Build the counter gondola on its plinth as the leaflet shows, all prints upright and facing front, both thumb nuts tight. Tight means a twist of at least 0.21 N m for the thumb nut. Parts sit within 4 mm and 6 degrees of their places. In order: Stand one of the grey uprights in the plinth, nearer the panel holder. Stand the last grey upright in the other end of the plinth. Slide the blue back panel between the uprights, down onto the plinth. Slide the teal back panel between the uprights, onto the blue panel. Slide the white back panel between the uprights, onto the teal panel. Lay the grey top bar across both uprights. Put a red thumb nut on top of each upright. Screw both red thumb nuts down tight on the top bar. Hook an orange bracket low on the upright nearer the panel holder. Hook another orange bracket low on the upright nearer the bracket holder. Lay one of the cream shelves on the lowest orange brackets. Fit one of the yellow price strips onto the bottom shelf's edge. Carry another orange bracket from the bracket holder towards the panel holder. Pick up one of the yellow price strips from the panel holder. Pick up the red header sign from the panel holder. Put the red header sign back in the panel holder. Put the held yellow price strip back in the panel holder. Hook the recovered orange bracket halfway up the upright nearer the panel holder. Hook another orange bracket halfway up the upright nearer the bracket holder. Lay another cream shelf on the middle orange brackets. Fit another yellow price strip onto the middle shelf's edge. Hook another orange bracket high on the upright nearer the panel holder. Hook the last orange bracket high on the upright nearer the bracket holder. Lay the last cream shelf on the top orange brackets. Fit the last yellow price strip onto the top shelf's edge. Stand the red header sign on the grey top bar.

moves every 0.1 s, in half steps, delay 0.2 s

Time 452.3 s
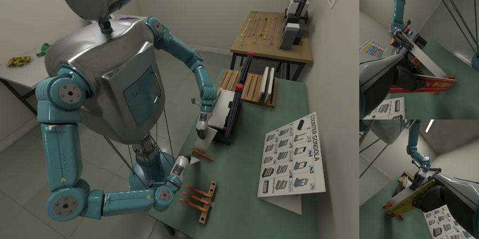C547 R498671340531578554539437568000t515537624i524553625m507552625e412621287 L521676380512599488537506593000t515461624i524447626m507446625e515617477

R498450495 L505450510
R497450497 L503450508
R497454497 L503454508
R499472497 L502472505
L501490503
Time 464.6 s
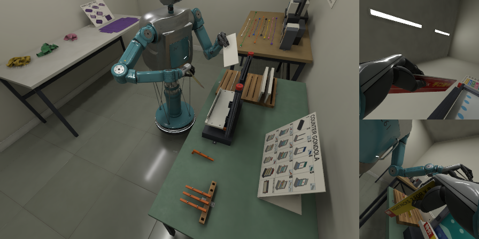C547 R513658499548578540559438551000t516537624i525552625m507552625e408627462 L563601485523503403537592512000t515461624i524447626m507446625e559665590

L511448517462490498500
L513452522461492500500e522484493
L514454525461492500500e520484493
L517456528461490500500t502481492i498509496e519484490
L522458532463488503500e513486488
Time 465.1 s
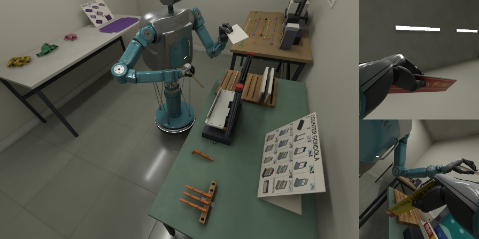C547 R513658499548578540559438551000t516537624i525552625m507552625e408627462 L567585490532467411538590480000t515461624i524447626m507446625e564661588

L527462536464488504500e507490488
L530464539464488505500e511486489
L536468541463488507500e511486489
L543474544464488510500e503492486
L551478547465488512500e502494488
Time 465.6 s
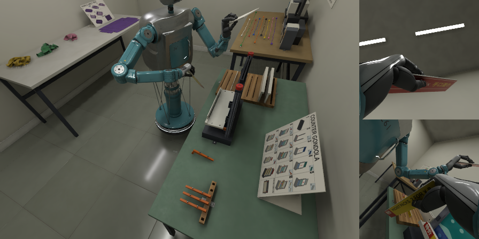C547 R513658499548578540559438551000t516537624i525552625m507552625e408627462 L573574500541443428539582457000t515461624i524447626m507446625e568658586

L558482550466486515500e507490492
L564488552468486518500e510488495
L570494552471488521500e512490496
L574498552472488523500
L578504553474488524500e500496494
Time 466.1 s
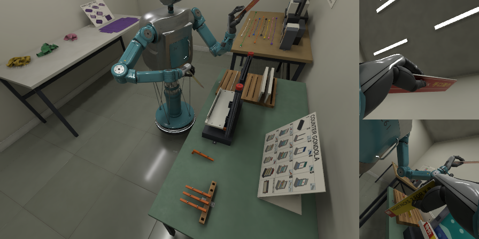C547 R513658499548578540559438551000t516537624i525552625m507552625e408627462 L589569514556431454535570438000t515461624i524447626m507446625e570655584

L581512552473488526500e507492498
L569512543478490524500e505492498
L538508523488496515500
hold
hold
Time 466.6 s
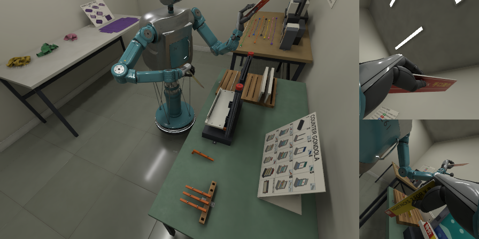C547 R514658499548578540559438551000t516537624i525552625m507552625e408627462 L609571528573436475528561426000t515461624i524447626m507446625e571654584

L500500500
L515504506498498506500
L552514522491498518500
L582524531487500529500e503498499
L596530530486502536500e513492505
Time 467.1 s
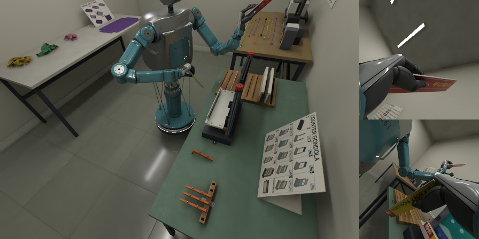C547 R513658499548578541559438551000t516537624i525552625m507552625e408627462 L614573531577440478524560424000t515461624i524447626m507446625e571654583

L598534524488506536500e513492505
L595538519490510537500
Rt503518494m498491495 L591540515491512535500
L587542514491514535500
L583542512489516534500
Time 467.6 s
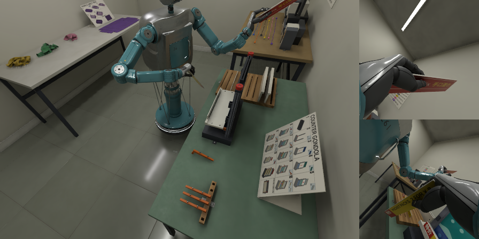C547 R513658499548578540559438551000t516537624i525552625m507552625e408627462 L640584537591465478501555417000t515461624i524447626m507446625e573653584

L579544511488518532500
L576544510486520531500
L570542507485522528500
L564540507484524526500
L560538506482524525500
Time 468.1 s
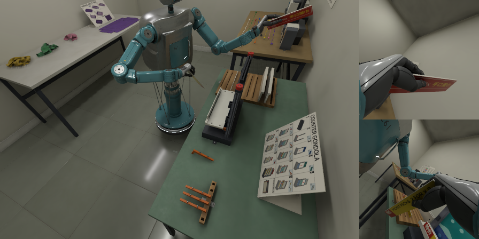C547 R513658499548578540559438551000t516537624i525553625m506552625e408627462 L661596540593488465472541413000t515461624i524447626m507446625e574652584

L556538504480526524500
L551534502480526520500
L546532503480528518500
L542530503480528518500t502481493m498509495
L536530501481530516500
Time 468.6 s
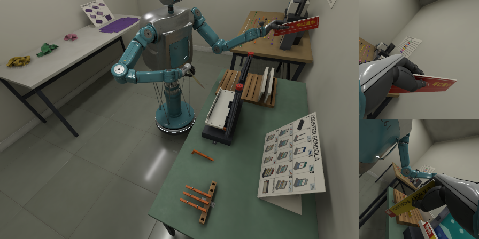C547 R513658499548578540559438551000t516537624i525553625m506552625e408627462 L674606540585497447448519417000t515461624i524447626m507446625e576651587

Rt502518493m499492496 L530530499482532514500
L525532497484532513500
L517534496489534513500m500508497
L509542493495536513500
L500552489502536511500
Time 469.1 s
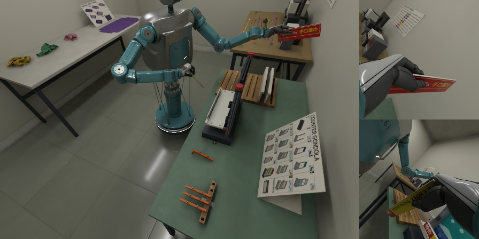C547 R513658499548578540559438551000t516538624i525553625m505552625e408627462 L681614539567497425425498433000t515461624i524447626m506446625e580651596

L490558486506536511500m499509495
L480566484511536511500
L472570483514536509500e518478575
L465574485518534509500e519470574
L460576487520534510500e518466565
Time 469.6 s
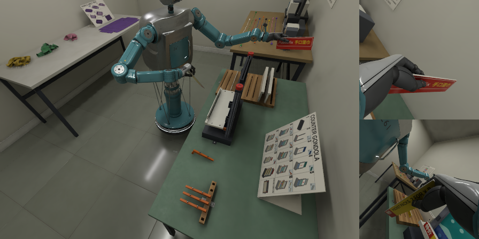C547 R513658499548578541559438551000t516538624i525553625m505552625e408627462 L678629535539506408409490461000t515461625i524447626m507446625e584648614

L455580489520534510500e518462558
L452580492521534508500e518456554
L448582497521534508500e520452548
L444580502520534510500e521446540
L443578508520532510500e518450532
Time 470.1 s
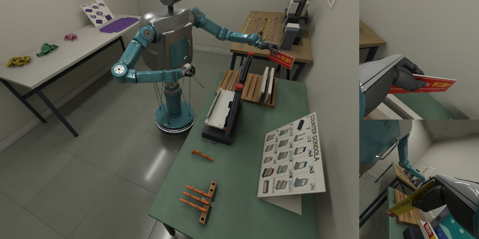C547 R513658499548578541559438551000t516538624i525553625m505552625e408627462 L664652531506525403401486491000t515461625i524447626m507446625e588638628

L443574515518530509500e504474523
L435578518518532509500e491506518
L428576520517536511500
L428570522515534512500
L433560524511532511500
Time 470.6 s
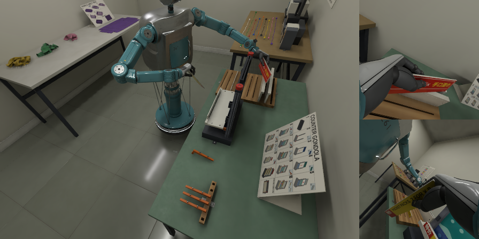C547 R513658499548578540559438551000t516538624i525553625m505552625e408627462 L649672534479538410403478513000t515461625i524447626m507446625e588635635

L444550524509526510500
L456538520508520507500
L472524513505514504500
L482514508503508503500
L492506503501504503500
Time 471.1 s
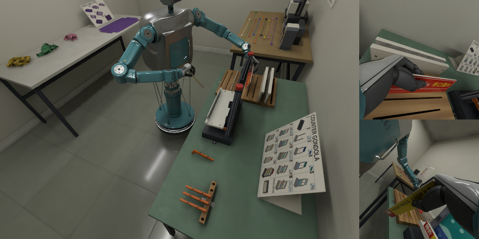C547 R513658499548578540559438551000t516538624i525553625m505552625e408627462 L633686540454543422412468534000t515461625i524447626m507446625e585639637

Rt501518493i497492497m500493496
hold
hold
L502510501501500503500
L503518499502500505500
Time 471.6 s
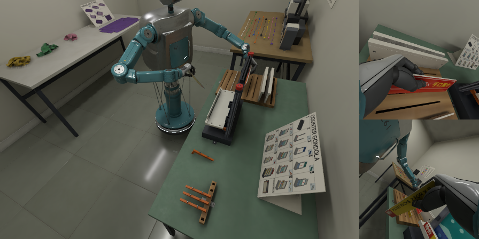C547 R513658499548578540559438551000t515538624i524553625m506552625e408627462 L632687541453543423413466535000t515461625i524447626m507446625e584639637

L505526498503498508500
L505530498505498508500
L505526498503498508500
L503518499502500505500
L503508499
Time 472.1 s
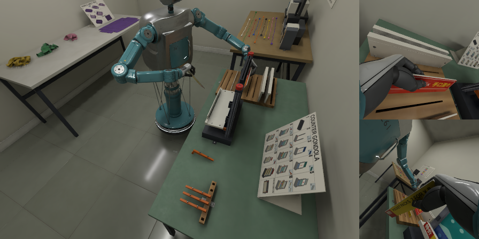C547 R513658499548578540559438551000t515538624i524553625m506552625e408627462 L633692541451542424414460533000t515461624i524447626m507446625e584642632

hold
R502500501504502500500 L500500500
R501500503510504502500
R504498506516506502500
R506498507523510502500
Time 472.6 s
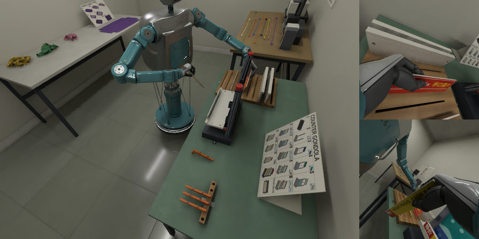C547 R514658500548577542560437549000t515538624i524553625m506552625e408627462 L633694540450542424415459533000t515461624i524447626m507446625e584643631

R510498508528512504500
R512498507532514506500
R513498505534516507500
R513500505535516505500
R516500504533516504500
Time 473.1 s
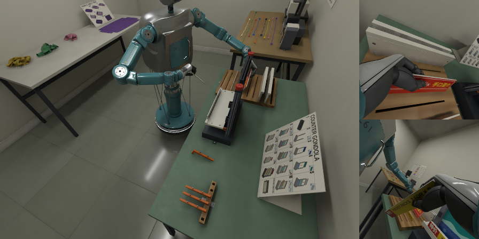C547 R516657502550566556568430523000t515538624i524553625m506552625e407632464 L633694540450542424415459533000t515461625i524447626m507446625e584643631

R518500505533514504500
R518500505533514504500
R519502505533516504500
R522502509535516505500
R525502512535516505500
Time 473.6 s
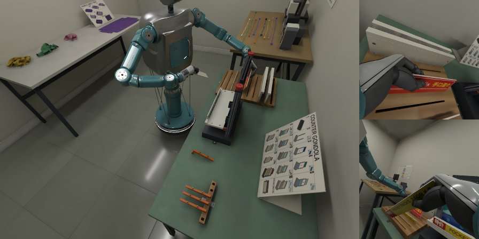C547 R521656504555552566572431495000t515538624i524553625m506552625e408640469 L633694540450542424415459533000t515461624i524447626m507446625e584643631

R529502513533514504500
R534502517533514504500
R538500523535514505500
R542498529535512505500
R549496534535512505500
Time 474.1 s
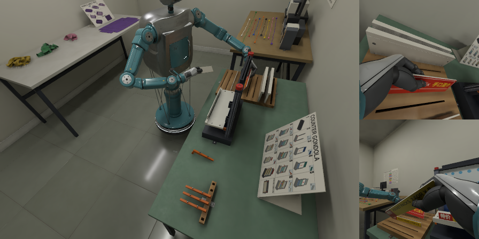C547 R529656508562533571572441464000t515538624i524553625m506552625e412651476 L633694540450542424415459533000t515461624i524447626m507446625e584643631

R556494534534512507500
R560492538533510508500
R564490539532510510500
R567488536534510511500
R568486535534510513500
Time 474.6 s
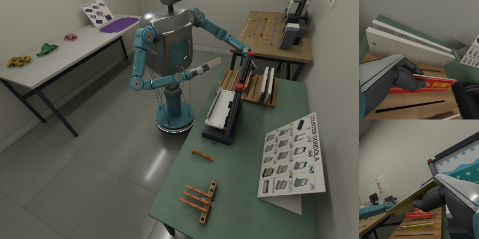C547 R543654517568514572571461441000t515538624i524553625m506552625e425664485 L633694540450542424415459533000t515461624i524447626m507446625e584643631

R567484532529510513500
R563482531527510514500e570520535
R554482527523508513500
R543482523518506509500
R528486517512502507500
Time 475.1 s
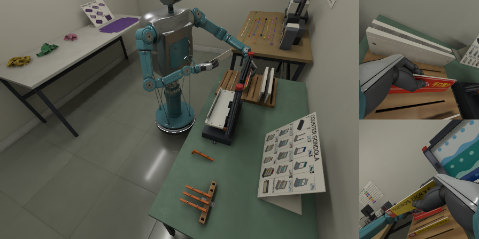C547 R561649526573504568568489428000t515538624i524553625m506552625e443671496 L633694541450542424415459533000t515461624i524447626m507446625e584643631

R517492511507502505500
R509496504
hold
hold
hold
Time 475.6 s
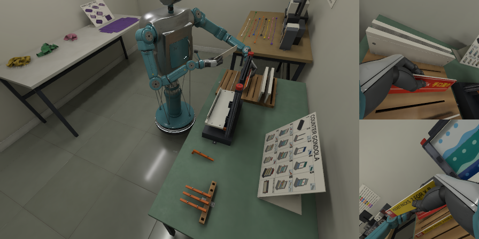C547 R567647529574502567567498426000t515538624i524553625m506552625e449671499 L633694540450542424415459533000t515461624i524447626m507446625e584643631

hold
L500504496
L500510494499500502500
L503512493
L507512494
L508510497
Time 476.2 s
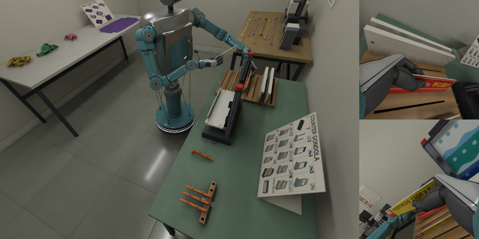C547 R567647529574502567567497426000t515538624i524553625m506552625e449671499 L633696539450542424415458533000t515461624i524447626m507446625e584644629

L508506497
L506504496
L505504498501500498500
L499502502495500490500
Rt501518493 L492500505491500479500
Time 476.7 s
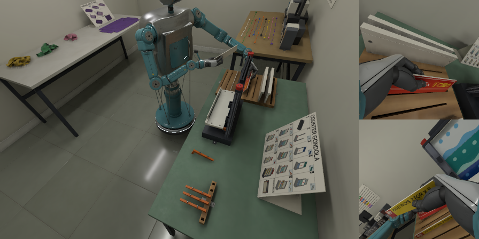C547 R567647529574502567567497426000t515538624i524553625m506552625e449671499 L635698538450542424415458534000t515462625i524447626m507447625e584645626

L487498506488502474500
L487498506488502474500
R500500500 L487502506488502476500
L488502504489502479500
L488502504491502479500
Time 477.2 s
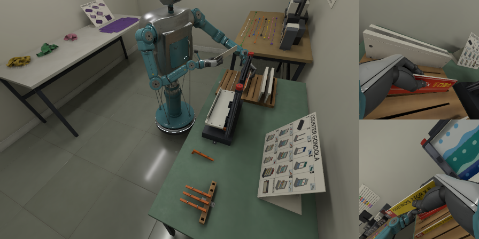C547 R567647529574502567567497426000t515538624i524553625m506552625e449671499 L632697540458544421409483539000t515462625i524447626m507447625e579650631

L488502504491500479500
L489508500492500488500
L493512497493500497500
L499516497492500503500
L501516503492500505500
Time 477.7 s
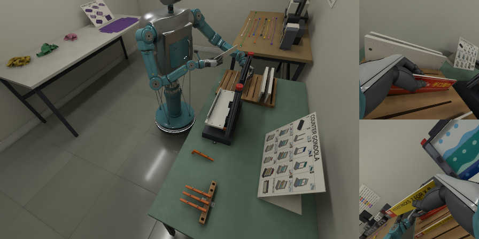C547 R567647529574502567567497426000t515538624i524553625m506552625e449671499 L629699540462543418409495540000t515462625i524447626m507447625e573656632

L502516505490500505500
L502514505490500505500
L500510504
hold
hold
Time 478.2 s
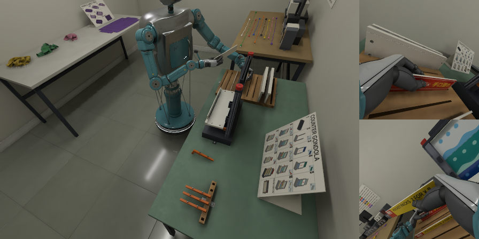C547 R567647529574502567567498426000t515538624i524553625m506552625e449671499 L630702541460535415409495541000t515462625i524447626m507447625e570659626

L500500500
hold
hold
L500504500
L500506500498500499500
L501506498
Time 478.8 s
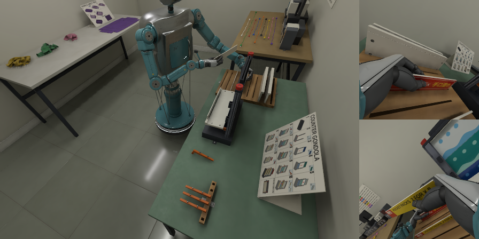C547 R567647529574502567567497426000t515538624i524553625m506552625e449671499 L630703541460535415409495541000t515462625i524447626m507447625e570659626

L501506498
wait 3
Lt501490496i499504498m499504498
Lt499500500i500501500m500501500
Lt500501500i500499500m500499500
Lt500501500i500498500m500498500
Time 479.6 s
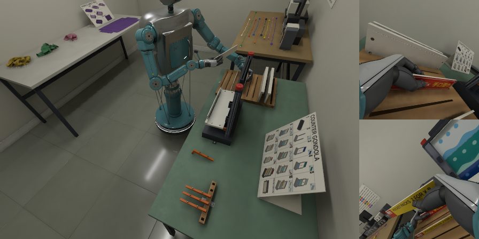C547 R567647529574502567567497426000t515538624i524553625m506552625e449671499 L630704541461535415409496541002t515463625i525446626m506446626e570660625

Lt500501500i500498500m500498500
Lt500502500i500497500m500497500
Lt500508500i500491500m500492500
Lt500509500i499489500m500490500
Lt500506500
hold
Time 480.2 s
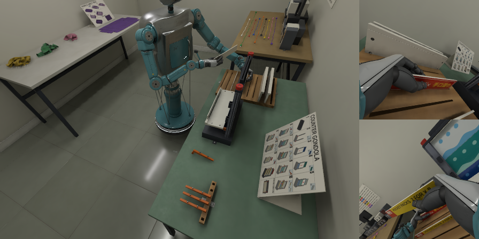C547 R567647529574502567567497426000t515538624i524553625m506552625e449671499 L630704541461535415409496541017t515470625i524438626m506438625e570660625

hold
hold
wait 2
L502496505
L506490513
Ri498491496 L507474515
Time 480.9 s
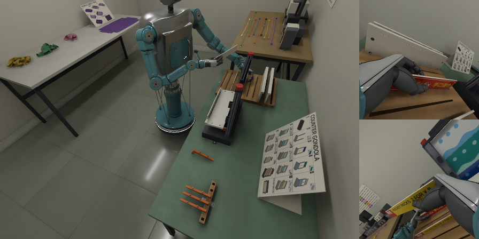C547 R567647529574502567567497426000t515538624i524553625m506552625e449671499 L630704541461535415409496541024t515473625i524433626m506434625e570660625

L506454511e510480540
L504436506503502497500e517468551
L501426503507504492500e526454555
L496416499515508489500e538434557
L490402492523512485500
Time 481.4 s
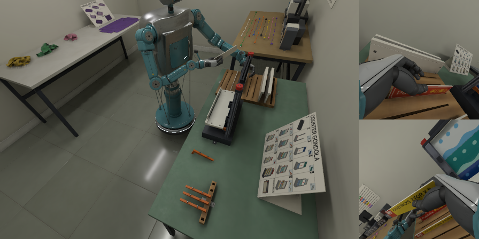C547 R567647529574502567567497426000t515538624i524552625m506552625e449671499 L631691544461538416409497542024t515473625i524433626m506434625e574653636

R502506501 L482394487527514480500
R508516501 L470390482529514479500
R517528500499498504500 L462392481529514481500
R526538499498498506500 L458394482529514481500
R537534488 L457400479529514479500
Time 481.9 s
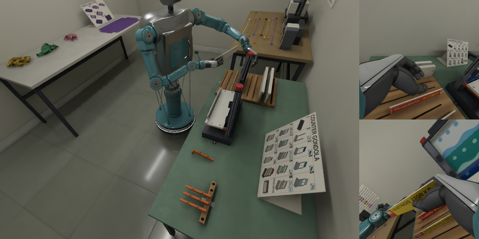C547 R569650530574503567567498426000t515538624i524552625m506552625e450672499 L625664541460564434414501552024t515473625i524433626m506434625e587625647

R547522473 L457406477528514478500
R560508461 L459418478528514478500
R573496455503502499500 L461432479529514479500
R573492459503502497500 L468446483528512478500
R563494470503500497500 L475464486526514478500
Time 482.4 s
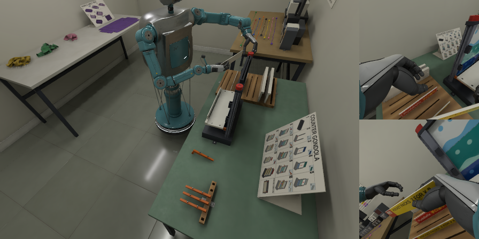C547 R583655523574503568568499426000t515538624i524552625m506552625e461668496 L614642536469586459422501562024t515473625i524433626m506434625e592618640

R548498482503500497500 L483478489524512481500
R530500488 L488488491519510484500
R515500493 L493496495513508488500
L496498499509506493500
R502500501 L498500499
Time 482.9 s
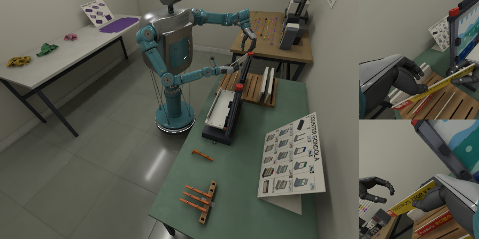C547 R594654518574500568568499426000t515538624i524552625m506552625e472663495 L611636534480596479428501570024t515473625i524433626m506434625e596617630

hold
L500500500501500498500
hold
L500500500500500500500
L500500500
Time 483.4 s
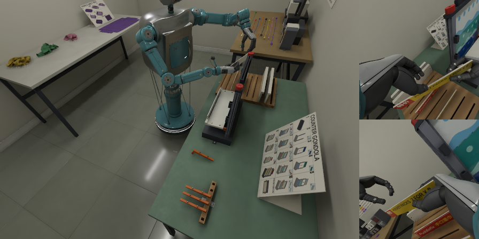C547 R595654518574500568568499426000t515538624i524552625m506552625e472663496 L611636534482597482429500571024t515473625i524433626m506434625e596616629

hold
L500504500
L499514502
L499528502498500499500
L499542502497502497500
L499544502497502497500
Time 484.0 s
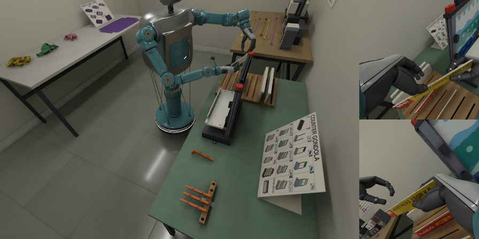C547 R595654518574500568568499426000t515538624i524552625m506552625e472663496 L610639534482597481429501571024t515473625i524433626m506434625e596617630

L499540502
R500500500501500498500 L499532502
L499524502
Rt502519492 L500512500
L500506500
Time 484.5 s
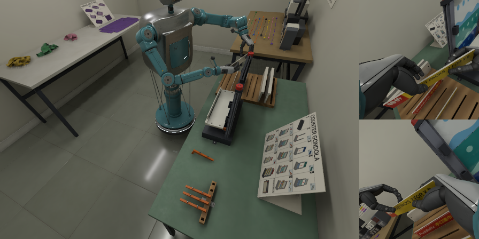C547 R595654518574500568568498426000t515538624i524552625m506552625e472663496 L610649535483597480430503571024t515473625i524433626m506434625e594620633

hold
hold
hold
Lt500492500i500507500m500505500
hold
Lt500492499i500507499m500506499
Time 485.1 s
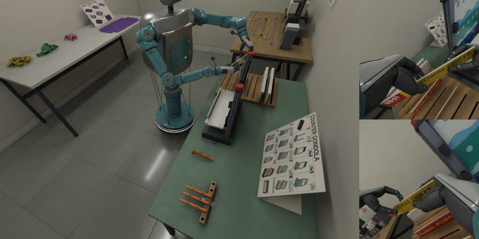C547 R595654518574500568568498426000t515538624i524552625m506553625e472663496 L610650535483597480430502571021t515471625i524435626m506435626e594621633

Lt500493499i500507499m500506499
Lt500494500i500506500m500505500
Lt500496500i500505500m500504500
Lt500501500i500500499m500504501
Li500500499m500505500
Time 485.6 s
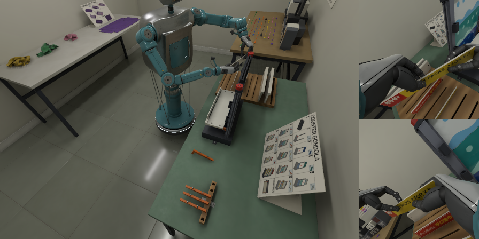C547 R595654518574500568568498426000t515538624i524552625m506552625e472663496 L610650535483597480430503571003t515462625i524444626m506443625e594621633

Lt500496499i500502500m500500499
L500500500t501490497i499505499m500501498
Lt501486496i499506498m499503498
Lt501486495i498507497m499505497
Lt501487496
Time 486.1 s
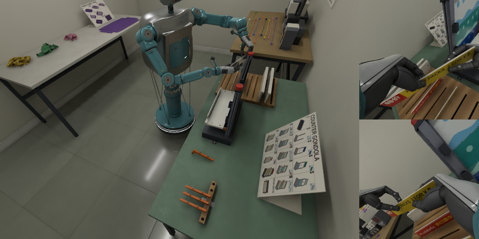C547 R595654518574500568568498426000t515538624i524552625m506552625e472663496 L610650535483597480430502571001t515460624i524445626m506444625e594621633

hold
Lm500505498
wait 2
Rt501510497i498495498m500496498
Rt500499500i500499500m500499500
Ri500501500m500501500
Rt500499500i500502500m500502500
Rt500499500i500503500m500503500
Rt500498500i500503500m500503500
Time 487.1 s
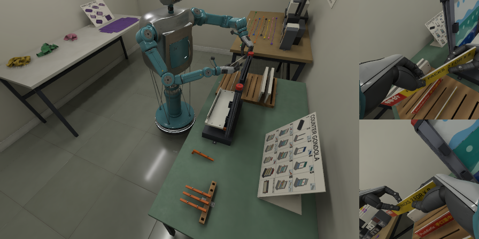C547 R595654518574500568567498426004t515535624i524554625m506554625e472663496 L610650535483597480430503571000t515460624i524445625m506444625e594621633

Rt500492500i500510500m500510500
Rt500487500i500515500m500515500
Rt500487500i500516500m500515500
Rt500492500i500510500
Rm501504500
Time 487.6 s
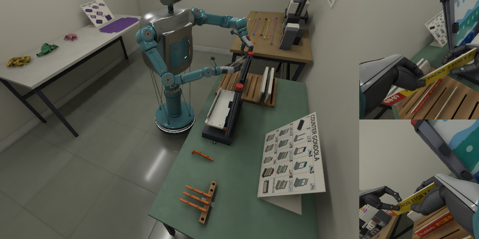C547 R595654518574500568568498426030t515523624i524569625m506569625e472663496 L610650535483597480430502571000t514460624i524445625m506444625e594621633

hold
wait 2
R495500496
R489500489
R477500481
R466500470
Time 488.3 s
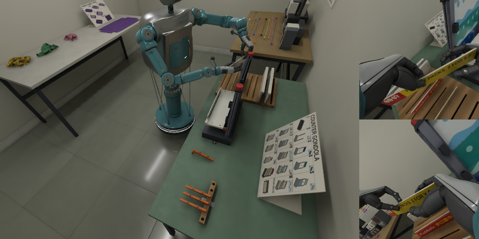C547 R594654517574500568567498426038t515520624i524573625m507573625e471663495 L610650535483597480430503571000t514460624i524445625m506444625e594621633

R459500463
R457500460
R455500461
R455500461
R459500463
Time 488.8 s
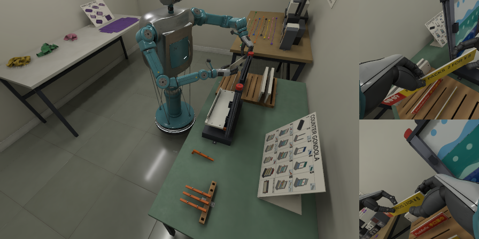C547 R584654508574500567567499426038t515520624i524573625m507573625e460663486 L610650535483597480430503571000t514460624i524445625m506444625e594621633

R463500467
R471500474
R481498482
R489500489
R495500496
